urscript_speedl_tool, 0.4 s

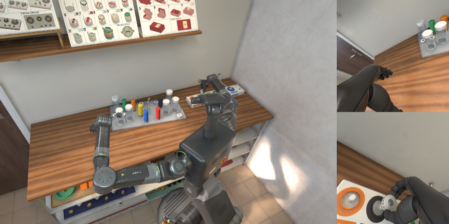R 370 1125 1542, 0 100 0, -18 0 98, 32, tips 16 23 124, 24 71 125, 6 70 126, -10 43 56, -22 42 51. L -357 955 823, 0 100 0, 70 0 -72, 96, tips 15 12 123, 21 -106 124, 4 -106 125, -13 -107 122, -28 -104 102. Base. Camera 2064, 3 68 74, 100 -4 0

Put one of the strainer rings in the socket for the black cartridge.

speedl(in_tool([0.009, -0.007, 0.039, 0.00, 0.00, 0.00]), a=5) # right
rq_move(209) # right
set_thumb([0.000, 0.000, 0.000]) # right
set_index([0.000, 0.000, 0.000]) # right
set_middle([0.000, 0.000, 0.000]) # right
set_ring([0.000, 0.000, 0.000]) # right
set_little([0.000, 0.000, 0.000]) # right
speedl(in_tool([0.000, 0.000, 0.000, 0.00, 0.00, 0.00]), a=5) # left
rq_move(0) # left
set_thumb([0.000, 0.000, 0.000]) # left
set_index([0.000, 0.000, 0.000]) # left
set_middle([0.000, 0.000, 0.000]) # left
set_ring([0.000, 0.000, 0.000]) # left
set_little([0.000, 0.000, 0.000]) # left
set_base([0.000, 0.000, 0.000])
